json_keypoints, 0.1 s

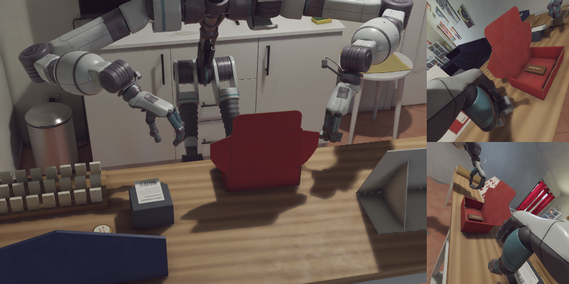R 601 -248 938, 13 18 -98, 59 77 22, 57, tips 21 19 153, 29 96 155, 6 96 154. L 637 288 917, -2 -5 -100, -85 53 -1, 35, tips 21 -28 153, 31 -84 155, 7 -84 155. Base. Camera 2135 -381 1902, -83 15 -54, 18 98 0
{"right": {"points": [585.4, -269.4, 1055.1, 578.4, -277.9, 929.5, 624.0, -218.5, 946.5], "thumb": [21.1, 19.2, 153.4], "index": [29.4, 96.4, 154.9], "middle": [5.6, 96.3, 154.4]}, "left": {"points": [640.0, 294.7, 1036.7, 613.4, 302.7, 916.7, 660.5, 273.6, 917.1], "thumb": [21.4, -28.4, 153.1], "index": [30.5, -84.1, 154.9], "middle": [6.5, -84.4, 154.6]}, "base": [0.0, 0.0, 0.000]}

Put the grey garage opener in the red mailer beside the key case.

{"right": {"points": [585.9, -269.2, 1054.9, 578.9, -277.7, 929.4, 624.5, -218.4, 946.2], "thumb": [21.0, 19.3, 153.4], "middle": [5.6, 96.2, 154.4]}, "left": {"points": [626.4, 247.5, 1035.6, 605.6, 246.3, 915.7, 643.9, 232.5, 916.1], "thumb": [25.3, -66.2, 140.4], "index": [29.5, -58.6, 146.7], "middle": [6.8, -69.6, 149.5]}, "base": [0.1, 0.0, 0.000]}
